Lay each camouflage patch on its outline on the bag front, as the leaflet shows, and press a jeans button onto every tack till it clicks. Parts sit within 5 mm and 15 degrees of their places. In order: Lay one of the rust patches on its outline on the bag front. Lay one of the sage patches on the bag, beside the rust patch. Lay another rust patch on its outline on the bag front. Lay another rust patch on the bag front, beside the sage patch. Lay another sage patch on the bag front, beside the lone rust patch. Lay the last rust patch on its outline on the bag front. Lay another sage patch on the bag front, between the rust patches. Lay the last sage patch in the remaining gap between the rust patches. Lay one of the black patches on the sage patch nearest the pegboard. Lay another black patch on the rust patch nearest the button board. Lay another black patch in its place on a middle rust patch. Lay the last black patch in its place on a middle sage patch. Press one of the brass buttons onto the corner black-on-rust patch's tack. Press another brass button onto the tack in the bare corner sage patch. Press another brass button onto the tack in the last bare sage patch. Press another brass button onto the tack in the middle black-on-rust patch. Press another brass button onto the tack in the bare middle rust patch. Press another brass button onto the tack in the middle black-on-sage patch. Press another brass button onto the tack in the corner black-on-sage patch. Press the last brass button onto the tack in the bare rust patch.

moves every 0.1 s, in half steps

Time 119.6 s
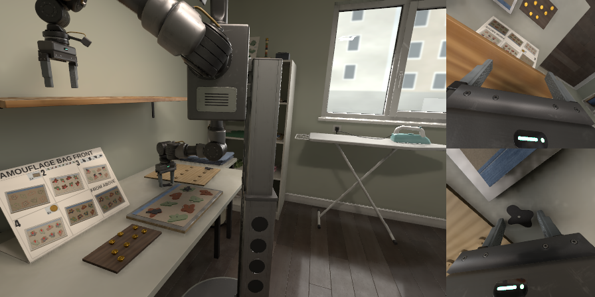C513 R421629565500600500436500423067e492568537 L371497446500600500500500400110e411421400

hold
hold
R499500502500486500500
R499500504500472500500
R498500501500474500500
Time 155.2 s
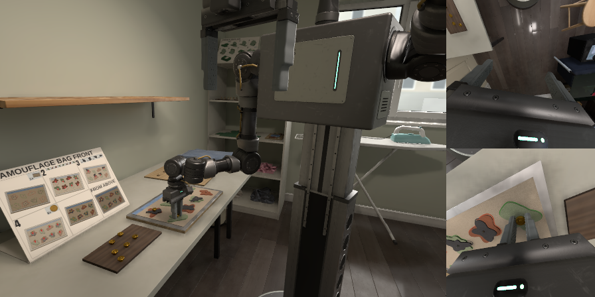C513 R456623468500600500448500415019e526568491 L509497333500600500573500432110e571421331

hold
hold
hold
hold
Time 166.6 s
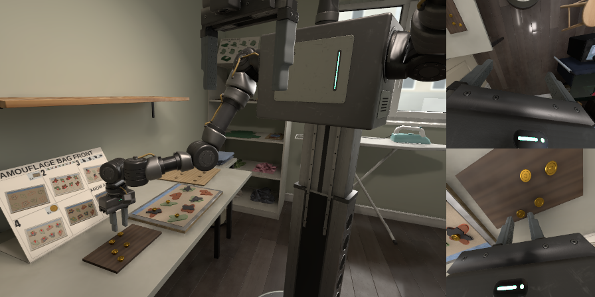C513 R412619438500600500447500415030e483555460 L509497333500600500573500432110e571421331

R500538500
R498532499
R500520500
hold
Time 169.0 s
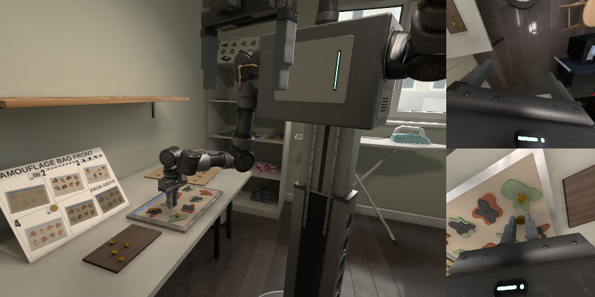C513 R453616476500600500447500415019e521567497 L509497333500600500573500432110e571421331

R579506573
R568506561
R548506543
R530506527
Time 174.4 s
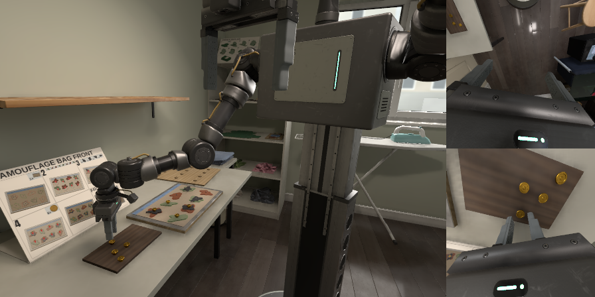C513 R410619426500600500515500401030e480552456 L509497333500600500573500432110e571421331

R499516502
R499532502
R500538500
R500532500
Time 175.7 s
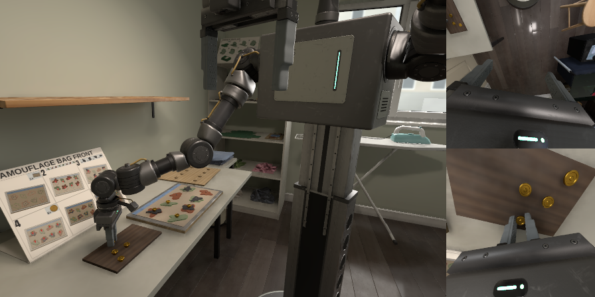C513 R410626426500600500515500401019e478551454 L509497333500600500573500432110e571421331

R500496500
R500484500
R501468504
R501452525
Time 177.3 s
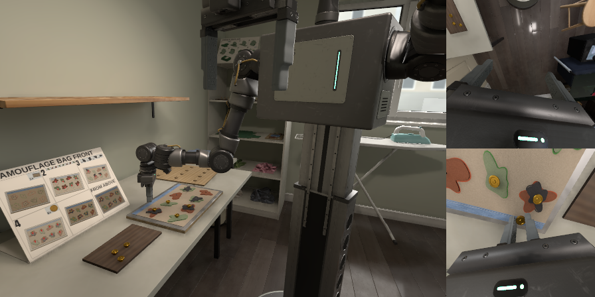C513 R424615490500600500515500401019e500564485 L509497333500600500573500432110e571421331

R562500610
R567500605
R570502602
R566506588
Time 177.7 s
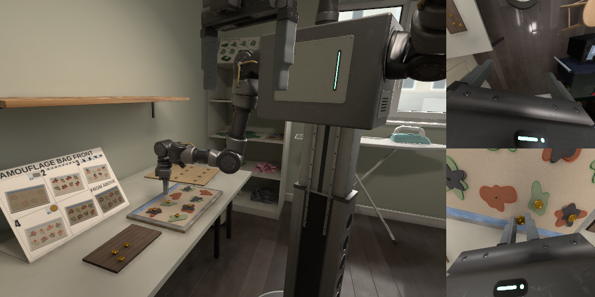C513 R437616511500600500515500401019e510567489 L509497333500600500573500432110e571421331

R559508576
R543508554
R529506536
R514502515
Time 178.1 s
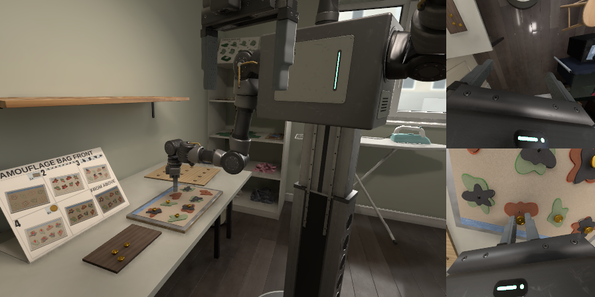C513 R445617520500600500515500401019e515567489 L509497333500600500573500432110e571421331

hold
hold
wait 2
R500512500
R500524500
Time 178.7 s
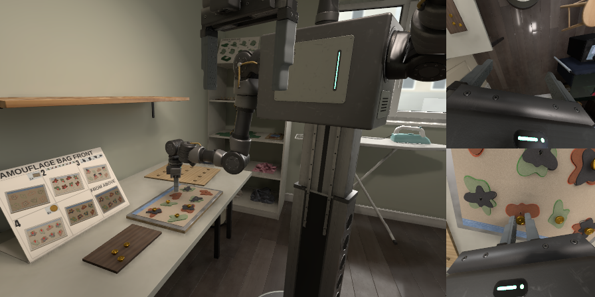C513 R445618521500600500515500401019e516567489 L509497333500600500573500432110e571421331

R500530500
R501526498
R501524498
R500522500
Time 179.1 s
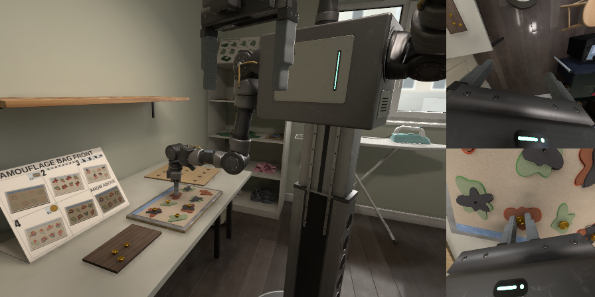C513 R445623521500600500515500401019e515567488 L509497333500600500573500431110e571421331

R500518500
R500514500
R500502500
R500492500
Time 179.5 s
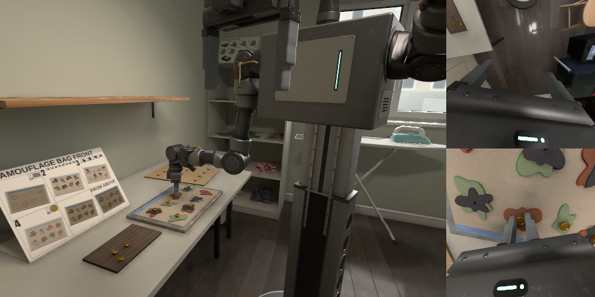C513 R445623521500600500515500401019e515567488 L509497333500600500573500432110e571421331

hold
R500490500
hold
hold
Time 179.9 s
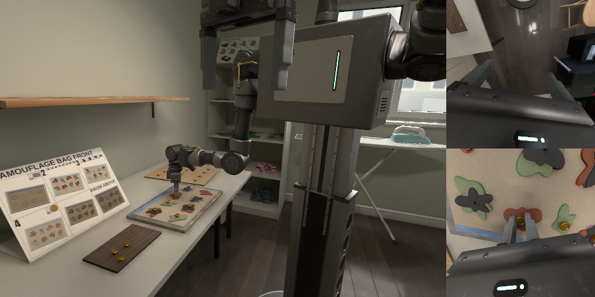C513 R445623521500600500515500401019e516567488 L508497333500600500573500432110e571421331

hold
R500490500500500500511
hold
hold
hold
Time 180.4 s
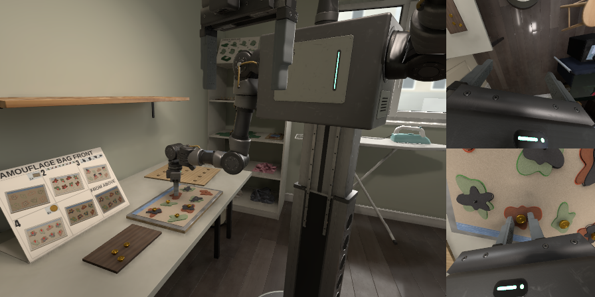C513 R445622521500600500515500401030e515567488 L509497333500600500573500432110e571421331

R502502499
hold
R500494500
R500480500
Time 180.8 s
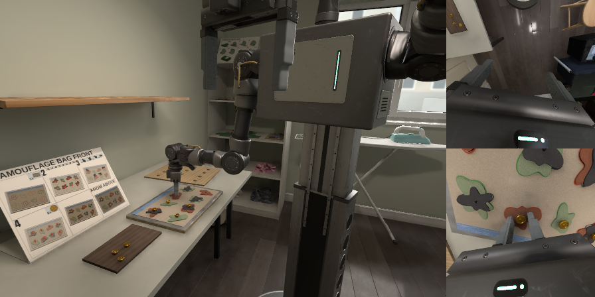C513 R445622521500600500515500401030e515567488 L509497333500600500573500432110e571421331

R486468490
R463468470
R436476448
R420488433
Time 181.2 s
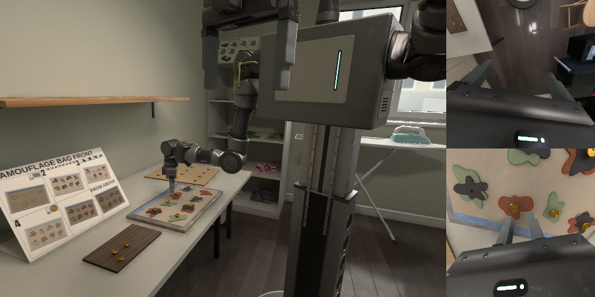C513 R439616516500600500515500401030e512567490 L509497333500600500573500432110e571421331

R412496422
R416500415
R422500409
R430498403
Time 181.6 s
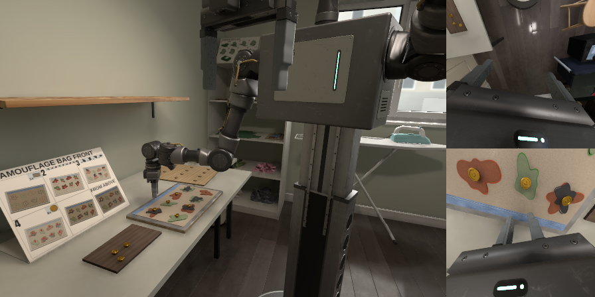C513 R423616500501600500515500401030e499564488 L509497333500600500573500432110e571421331

R438498397
R448498393
R460500386
R473498384
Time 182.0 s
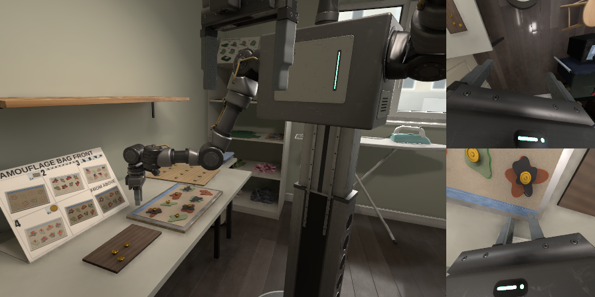C513 R412616479501600501515500401030e489561481 L509497333500600500573500432110e571421331

R487498382
R497498380
R510500380
R520500381
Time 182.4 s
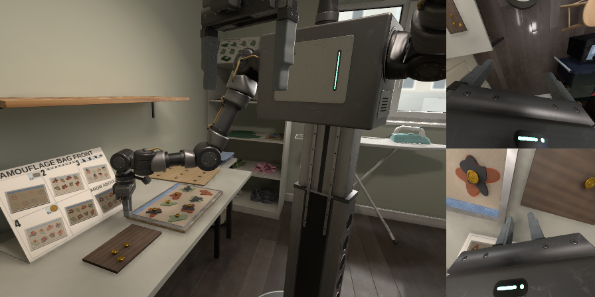C513 R411616456500600501515500401030e486559472 L509497333500600500573500432110e571421331

R530500384
R539504386
R542508398
R541510408
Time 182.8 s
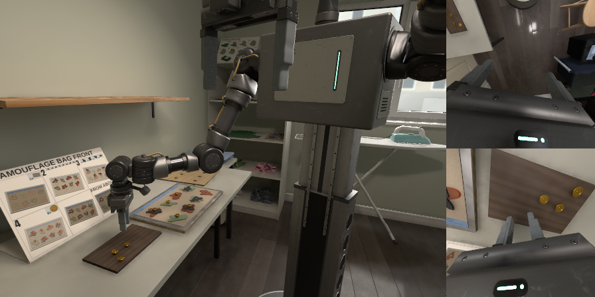C513 R418617434500600500515500401030e488558464 L509497333500600500573500432110e571421331

R533510430
R524510453
R514506475
hold
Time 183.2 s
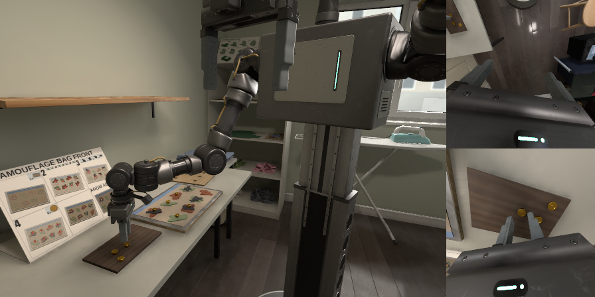C513 R423618423500600500515500401030e490558460 L509497333500600500573500432110e571421331

hold
hold
hold
hold
R500516500e501498488
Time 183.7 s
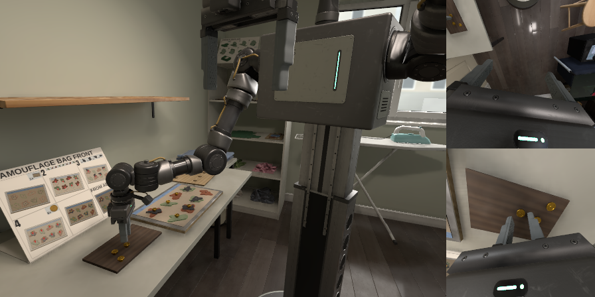C513 R423619423500600500515500401030e490558459 L509497333500600500573500432110e571421331

R500532500e501496482
R502538501
R500534500
R500520500
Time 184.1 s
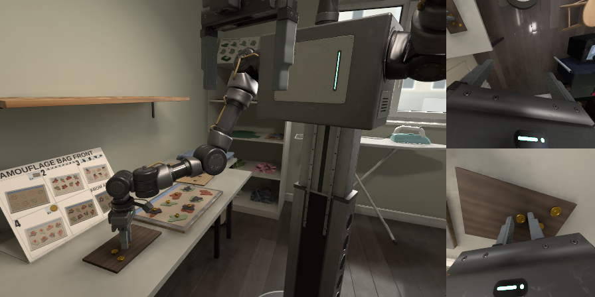C513 R423625423500600500515500401030e490558456 L509497333500600500573500432110e571421331

R500508500
hold
R502500501500500500470
hold
hold
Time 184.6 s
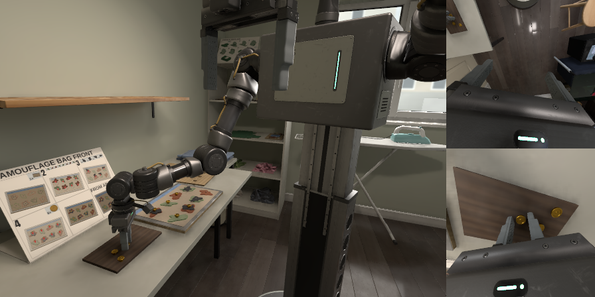C513 R423626423500600500515500401022e490557456 L509497333500600500573500432110e571421331

hold
hold
hold
R500496500
R500484500
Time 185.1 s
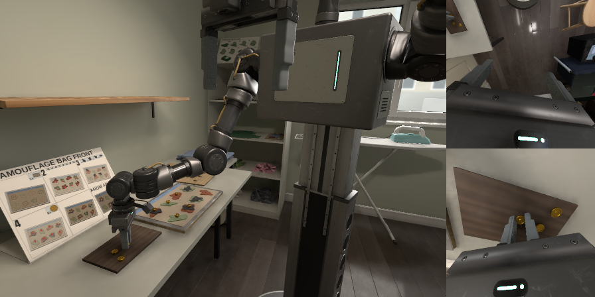C513 R423625423500600500515500401019e490557456 L509497333500600500573500432110e571421331

R502470501
R520454502
R546446505500502500500
R581458509500504500500
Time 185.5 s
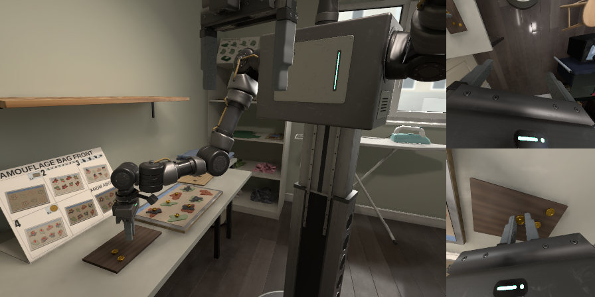C513 R428617424500600500514500401019e493560461 L509497333500600500573500432110e571421331

R607480510500506500500
R623498515501506498500
R624502519501506498500
R621502529501506498500
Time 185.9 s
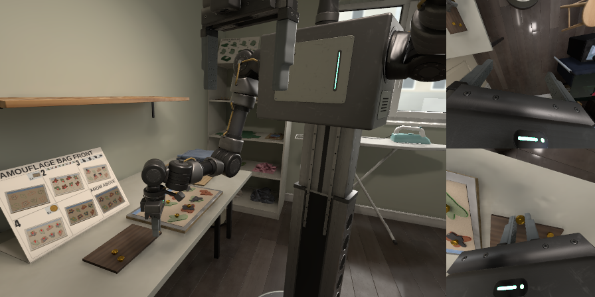C513 R451615427499600500510500401019e505566475 L509497333500600500573500432110e571421331

R619502537501506498500
R616500546501506498500
R611500555500506500500
R601500569498506499500
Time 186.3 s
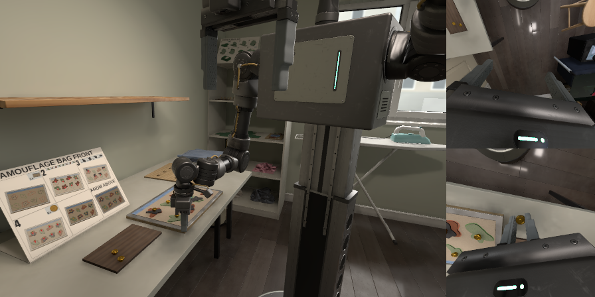C513 R473615436499600500506500400019e516567493 L509497333500600500573500432110e571421331

R589502582499506498500
R572502596501506498500
R555502605502506501500
R534500614500506500500
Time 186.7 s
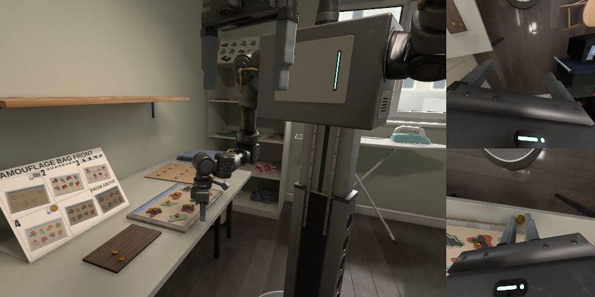C513 R486615455500600500502500400019e529563511 L509497333500600500573500432110e571421331

R517500620500506500500e590476541
R498500620502506501500
R484502620502506501500
R469502620502506501500
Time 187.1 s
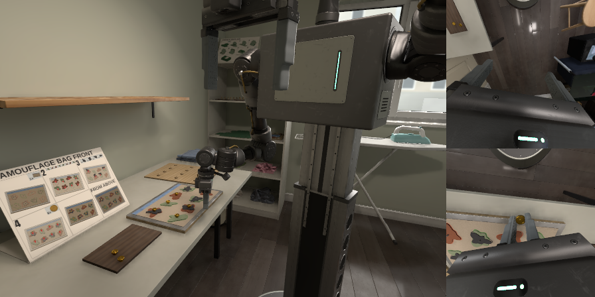C513 R485615478500600499498499400019e547560514 L509497333500600500573500432110e571421331

R462504618502506501500
R452504613504506501500e494514455
R451504611e477518452
R453506597
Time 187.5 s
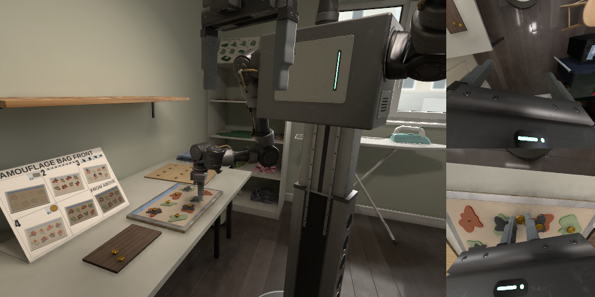C513 R476615500500600500495500400019e548563504 L509497333500600500573500432110e571421331

R457508583500502500500
R467508557
R477506535
R489504516
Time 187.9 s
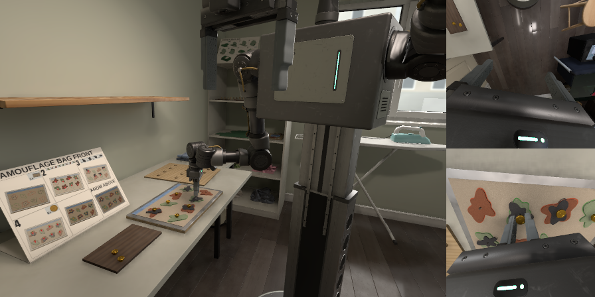C513 R471617510500600499494499400019e541565499 L509497333500600500573500432110e571421331

hold
hold
hold
hold
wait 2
